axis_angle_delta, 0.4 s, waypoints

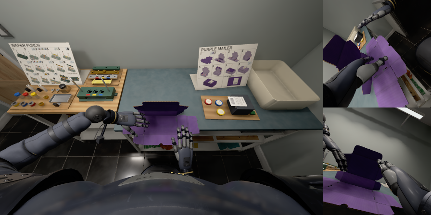R 287 -70 954, 81 28 -52, 57 -16 81, 29, tips 55 104 74, 27 143 97, 4 153 102, -17 145 98, -40 123 85. L 379 166 958, 23 0 -97, -4 100 -1, 43, tips 75 -78 92, 26 -131 110, 5 -140 113, -17 -118 116, -39 -114 93. Base. Head 0 57. Camera 120 0 1547, 54 0 -84, 0 -100 0

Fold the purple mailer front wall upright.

right position: 0.0 0.0 0.0; rotation: -0.59 -0.59 0.55 0.2; gripper: 2.9; thumb: 0.0 0.1 0.0; index: 0.0 0.0 0.0; middle: 0.0 0.0 0.0; ring: 0.0 -0.1 0.1; little: 0.0 0.0 0.0
left gripper: 9.5; thumb: -5.6 8.6 3.2; index: -0.2 2.5 1.5; middle: 0.1 3.4 1.3; ring: 0.6 7.8 -5.0; little: 1.7 7.5 -3.1
base: 0.0 0.0 0.0
